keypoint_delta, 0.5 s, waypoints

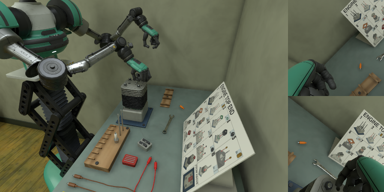R -19 371 799, 0 100 0, 95 0 -31, 6, tips 18 32 106, 18 61 107, 6 43 74, -10 40 66, -22 39 59. L 40 247 1009, 0 100 1, -89 0 45, 10, tips 18 -29 106, 17 -64 108, 6 -43 74, -10 -40 66, -22 -39 59. Base. Camera 582, -1 49 87, 100 1 0

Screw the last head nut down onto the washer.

R505500512496499502505499499t500500500i500501501m500500500r500500500l500500500 L501500500495501502503501498t500501500i500500500m500500500r500500500l500500500 B500500500
